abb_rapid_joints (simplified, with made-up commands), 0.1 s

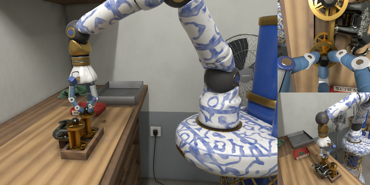R joints -27 34 -55 95 31 67 14, 520 -93 131, 0 1 -100, 65 -76 -1, 15, tips 0 -16 147, 14 8 146, -13 7 146. Torso joints 507. Base. Camera 512 614 378, -24 -93 -28, -97 26 -3
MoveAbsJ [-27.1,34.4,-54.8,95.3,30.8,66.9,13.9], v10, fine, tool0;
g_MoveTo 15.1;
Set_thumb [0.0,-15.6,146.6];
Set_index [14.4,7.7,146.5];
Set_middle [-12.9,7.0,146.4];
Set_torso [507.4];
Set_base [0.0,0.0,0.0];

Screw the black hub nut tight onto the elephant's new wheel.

MoveAbsJ [-30.5,37.2,-61.0,95.6,35.4,68.7,38.4], v300, fine, tool0;
g_MoveTo 0.1;
Set_thumb [0.0,-2.9,140.5];
Set_index [-1.9,-0.4,136.4];
Set_middle [4.4,-2.6,135.9];
Set_base [0.1,0.0,0.0];
